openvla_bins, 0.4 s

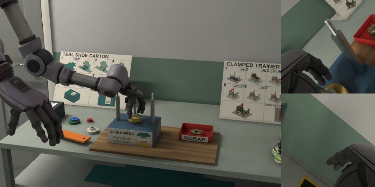R -240 90 879, 0 94 33, 97 8 -23, 96, tips 15 -12 123, 26 105 124, 5 106 125, -16 106 122, -40 102 103. L -22 85 1684, 0 94 33, -57 27 -78, 58, tips 14 -10 124, 24 -83 125, 5 -83 126, -11 -41 64, -27 -39 58. Base. Camera 763, 0 -94 -33

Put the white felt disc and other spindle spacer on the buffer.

128 128 128 128 128 128 255 128 128 128 128 128 128 128 128 128 128 128 128 128 128 128 128 117 124 128 128 128 160 128 128 128 128 128 128 128 128 128 128 128 128 128 128 128 128 128 128
